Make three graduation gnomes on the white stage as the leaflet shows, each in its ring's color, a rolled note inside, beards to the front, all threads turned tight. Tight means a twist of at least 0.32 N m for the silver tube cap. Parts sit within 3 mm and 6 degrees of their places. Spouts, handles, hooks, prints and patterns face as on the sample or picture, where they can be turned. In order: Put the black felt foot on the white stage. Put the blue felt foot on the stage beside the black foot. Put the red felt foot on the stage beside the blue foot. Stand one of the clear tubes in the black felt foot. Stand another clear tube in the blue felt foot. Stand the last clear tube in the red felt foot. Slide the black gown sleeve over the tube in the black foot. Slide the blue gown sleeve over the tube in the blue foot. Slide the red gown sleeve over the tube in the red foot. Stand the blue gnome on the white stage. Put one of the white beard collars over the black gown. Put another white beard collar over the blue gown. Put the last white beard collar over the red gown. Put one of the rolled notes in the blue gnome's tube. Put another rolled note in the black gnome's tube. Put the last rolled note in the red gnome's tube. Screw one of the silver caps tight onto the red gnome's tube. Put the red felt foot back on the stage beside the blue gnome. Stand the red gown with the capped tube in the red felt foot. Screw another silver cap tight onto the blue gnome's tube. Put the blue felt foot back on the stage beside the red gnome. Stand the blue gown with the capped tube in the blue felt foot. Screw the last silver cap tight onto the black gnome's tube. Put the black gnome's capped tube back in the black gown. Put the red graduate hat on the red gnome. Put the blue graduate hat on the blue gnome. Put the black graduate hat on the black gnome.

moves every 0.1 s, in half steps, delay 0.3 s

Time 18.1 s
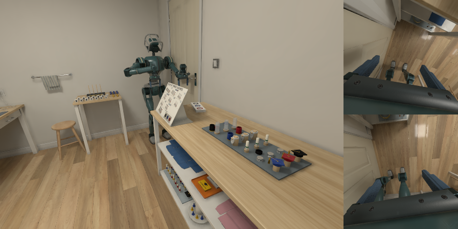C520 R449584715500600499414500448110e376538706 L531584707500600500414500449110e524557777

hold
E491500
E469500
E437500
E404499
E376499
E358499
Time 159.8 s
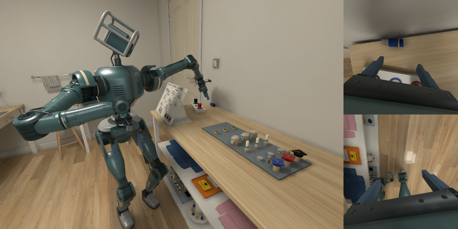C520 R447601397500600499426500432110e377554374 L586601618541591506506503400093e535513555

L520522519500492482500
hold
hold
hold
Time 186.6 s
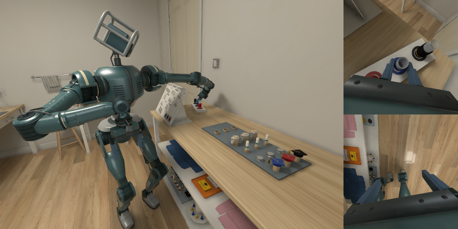C520 R447601397500600499426500432110e377554374 L560610616454581537562500578033e543542539

hold
L500504502500500500513
hold
hold
hold
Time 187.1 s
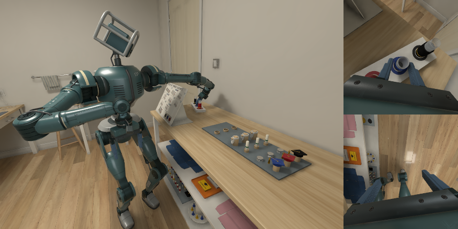C520 R448601397500600499426500432110e377554374 L560611616454581536562500578043e543542540

hold
hold
L500474500
L500448498498500498500
L501424496495502495500
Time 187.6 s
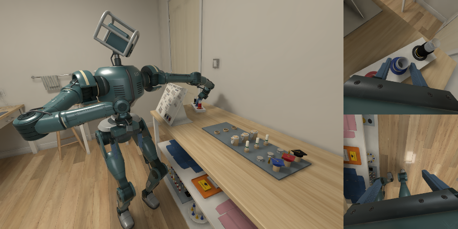C520 R447601397500600499426500432110e377554374 L560611616454581536562500578050e543542539

L503416492491506495500
L509428481483512490500
L511448465478520485500
L515464431472532484500e490418450
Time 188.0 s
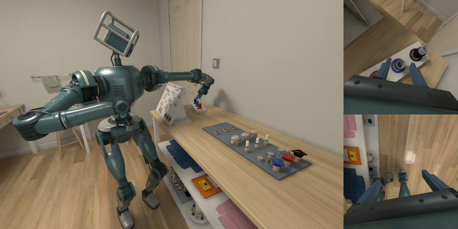C520 R447601397500600499426500432110e377554374 L561599615457583535563500578050e543536537

L519472400468544484500e483408433
L522480380470552484500e474410424
L521486374472554484497e467416429
L519488371472552484500e460420440
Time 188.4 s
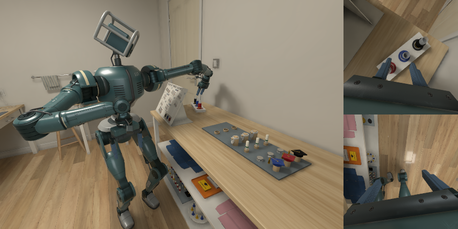C520 R447601397500600499426499432110e377554374 L563588604472593525577506564050e543521530

L519488371472552486500e456426454
L519490371475550489500e455438458
L517492371479548489500e457450458
L517496373485544494500e462466453
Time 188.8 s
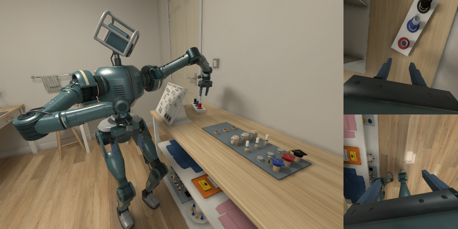C520 R447601397500600499426500432110e377554374 L567584578491599513596505528047e536503515

L515498375490542497500e465480447
L514502377496540499500e467490441
L514504377498538500500e469498441
L516504377500538500500e469502443
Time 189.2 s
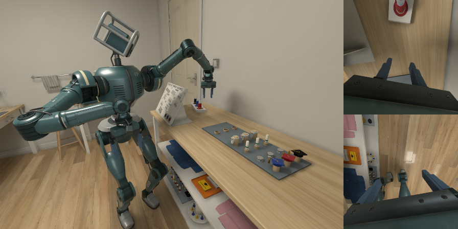C520 R447601397500600499426500432110e377554374 L571583550500600501600500493047e527492505

L516504377500538500500e471506446
L514504379500538500500e472510450
L514506379498536500500e476514454
L516506377498536500500e475530444
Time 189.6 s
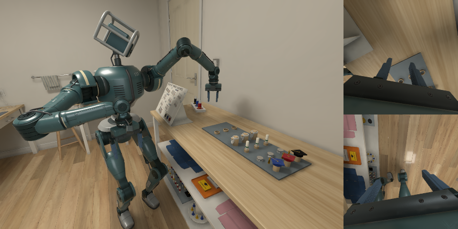C520 R447601397500600499426500432110e377554374 L574583524500600501594500465047e519491492

L516508377498536500500e478542441
L514512377500534500500e480552441
L514516379500532500500e484548453
L514520379500532500500
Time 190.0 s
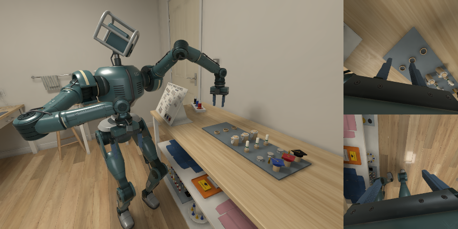C520 R447601397500600499426500432110e377554374 L577585498500600500580500440047e514495481

L516522381498530500500
L516522381498530500500
L516522381498530500500e511564481
L515526385498528500500
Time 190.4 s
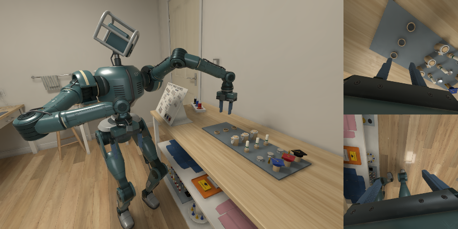C520 R447601397500600499426500432110e377554374 L580588471500600501564501423047e510505470

L516534397498526498500
L511544429500518498500
L508552459500510500500
L504548482498504500500
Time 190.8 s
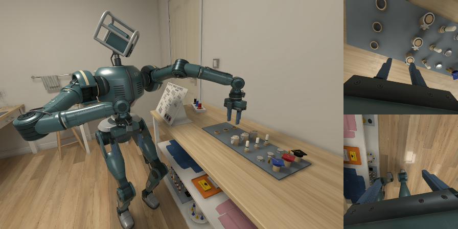C520 R447601397500600499426500432110e377554374 L583594446500600500546500411047e513519467

L503540496
L502522500
hold
hold
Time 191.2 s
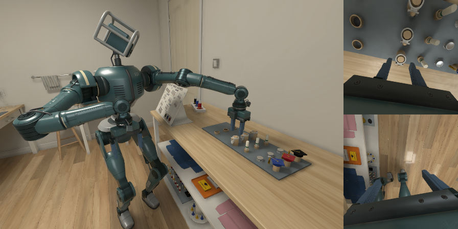C520 R448601397500600499426500432110e377554374 L584604438500600500539500408047e517531468

hold
hold
hold
L498510500
L496522499
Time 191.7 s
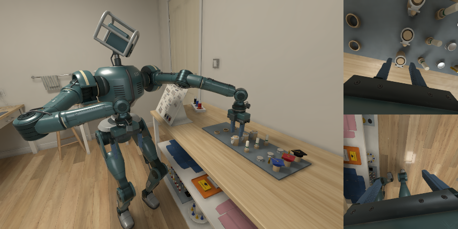C520 R447601397500600499426500432110e377554374 L584606438500600500539500408047e518532468

L498526500
L500522500
L500514500
hold
hold
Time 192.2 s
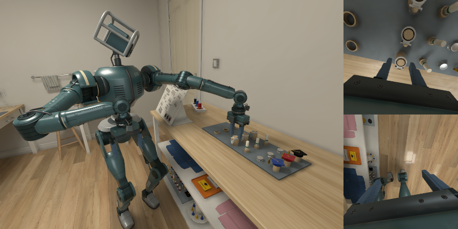C520 R447601397500600499426500432110e377554374 L583609438500600500539500408047e518534468

L500500500500500500480
hold
hold
hold
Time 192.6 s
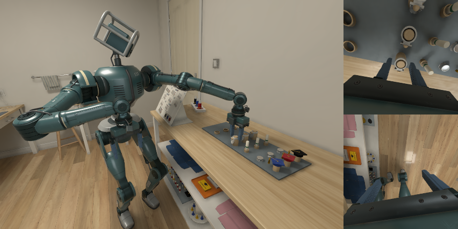C520 R447601397500600499426500432110e377554374 L583611438500600500539500408047e518536468

hold
hold
L500500500500500500492
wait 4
L500472500
L500444500
L499426506
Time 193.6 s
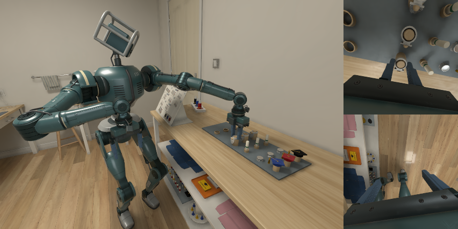C520 R447601397500600499426500432110e377554374 L583611438500600500539500408032e518536468

L495428520
L493438556502502500500
L488454591502504500500e469430492
L484472617500504500500e476430501
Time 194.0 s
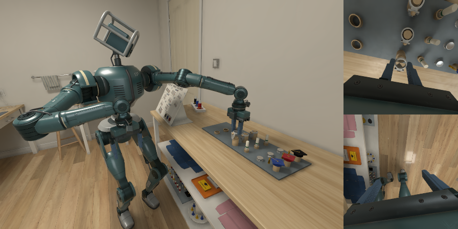C520 R447601397500600499426500432110e377554374 L583602439500600500539499408032e516530467

L483486627500504502500
L482494633502506502500
L482496633502506500500e503458521
L482496633502506500500e512458530
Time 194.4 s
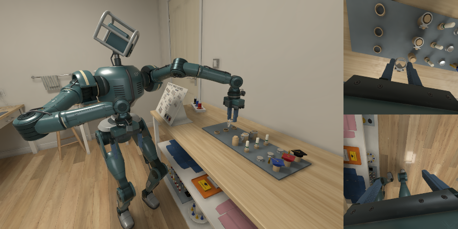C520 R447601397500600499426500432110e377554374 L581591456501600499537499407032e510515466

L482496633502508500500
L484498633500508500500
L483498631500508500500e532470549
L483496631502508500500e535470555
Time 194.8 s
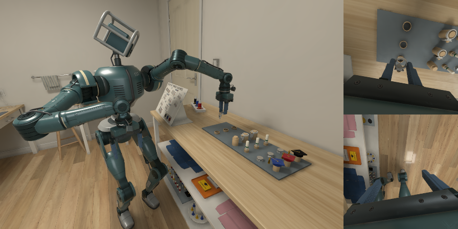C520 R447601397500600499426500432110e377554374 L578590484500600500533500406032e510506470

L483494631502508500500e536474561
L485494631500508500500e539478568
L485496631500508500500e539482574
L483496631502508500500e538486580
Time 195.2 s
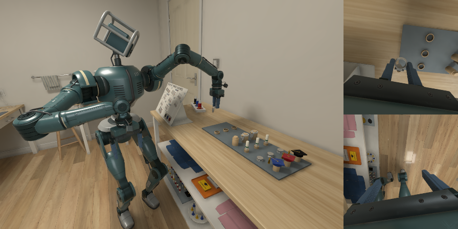C520 R447601397500600499426500432110e377554374 L574589512500600500528500404032e517499480

L483496631502508500500e533490583
L485496631502508500500e533494587
L485496631500508500500e528498591
L483496629502506500500e524502590
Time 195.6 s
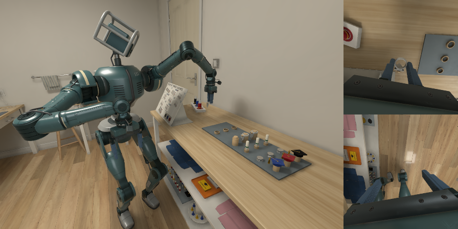C520 R447601397500600499426500432110e377554374 L571588540500600500522499402032e525495496

L481496631506506501500e519508587
L483496629508508501500
L483496629512508500500
L481496629514506500500
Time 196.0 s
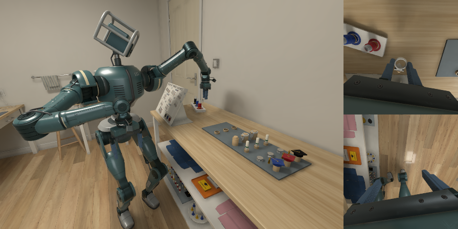C520 R447601397500600499426500432110e377554374 L568587569500600500517500401032e531494516

L479494628516506502500e507524571
L479496628518506502500e503526571
L479496626518506500500e501530569
L480498618518504500500e500534564
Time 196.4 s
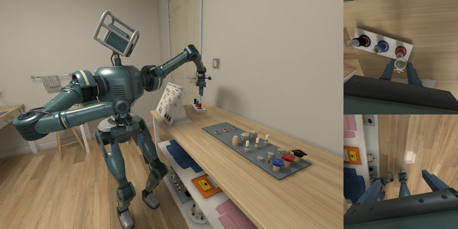C520 R447601397500600499426500432110e377554374 L564586596500600507511507401032e534499532

L484504607518502500500e498534558
L487516579516500502500
L491526549514500502500
L495536522510500499500
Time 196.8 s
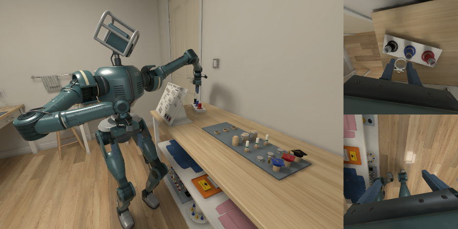C520 R447601397500600499426500432110e377554374 L559585623499598519507519402032e534505548

L497536506506500499500
L498524500
hold
L500500498
